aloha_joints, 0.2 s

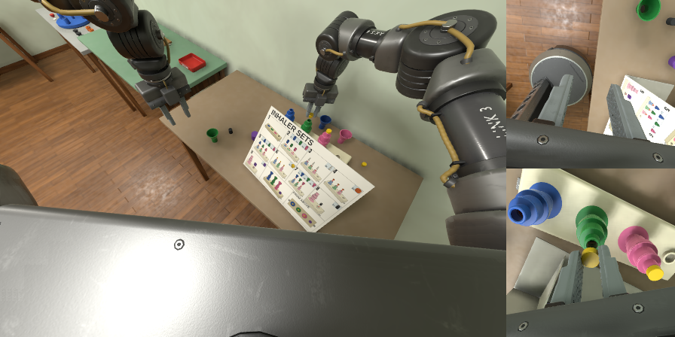R joints 96 8 -119 51 -71 22 -44, 664 -186 1037, 0 0 -100, 0 -100 0, 19. L joints 122 36 -117 118 -72 19 34, 471 261 1171, 0 0 -100, 71 -71 0, 40. Torso joints 866. Camera 115 6 1543, 47 4 -88, 9 -100 0
[2.131, 0.635, -2.041, 2.061, -1.255, 0.332, 0.589, 0.36, 1.674, 0.131, -2.080, 0.886, -1.237, 0.391, -0.771, 0.17, 0.866]

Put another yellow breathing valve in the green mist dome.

[2.131, 0.634, -2.041, 2.061, -1.255, 0.332, 0.590, 0.36, 1.671, 0.131, -2.083, 0.882, -1.235, 0.393, -0.775, 0.12, 0.866]
